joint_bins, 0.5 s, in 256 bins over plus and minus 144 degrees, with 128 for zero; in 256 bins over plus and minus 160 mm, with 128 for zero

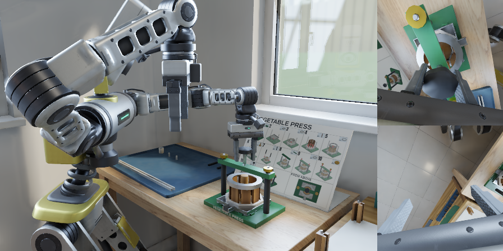R joints 147 61 -107 104 -55 116 -134, 330 -301 404, 0 0 -100, 0 100 0, 110. L joints 92 25 -84 83 -89 97 -18, 494 93 191, 0 -1 -100, -97 -23 0, 47. Torso joints 345. Base. Camera 421 -934 535, -11 97 -22, 99 11 -2

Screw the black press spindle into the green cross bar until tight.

128 128 128 128 128 128 128 255 127 128 129 127 128 129 75 86 128 128 128 128
